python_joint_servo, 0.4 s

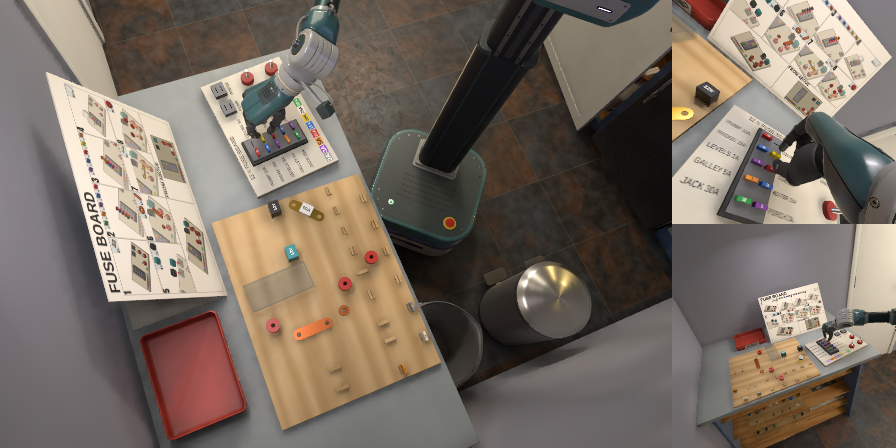R joints -30 47 15 114 13 -65 63, 371 -463 64, 4 -4 -100, 70 -71 6, 6, tips 15 32 124, 15 62 125, 7 44 66, -10 41 59, -22 40 54. Torso joints 873. Base. Camera 839 -220 1045, -32 -3 -95, -33 94 8
arm.servo_j([-0.531, 0.821, 0.260, 1.993, 0.218, -1.130, 1.092])
arm.gripper.move(0.006)
arm.move_thumb(0.015, 0.032, 0.124)
arm.move_index(0.015, 0.062, 0.125)
arm.move_middle(0.007, 0.044, 0.066)
arm.move_ring(-0.010, 0.041, 0.059)
arm.move_little(-0.022, 0.040, 0.054)
torso.move(0.873)
base.move(0.000, 0.000, 0.000)

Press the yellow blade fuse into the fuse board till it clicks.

arm.servo_j([-0.543, 0.794, 0.247, 2.001, 0.185, -1.121, 1.100])
arm.move_thumb(0.015, 0.031, 0.124)
arm.move_middle(0.006, 0.043, 0.072)
arm.move_ring(-0.010, 0.039, 0.064)
arm.move_little(-0.021, 0.040, 0.059)
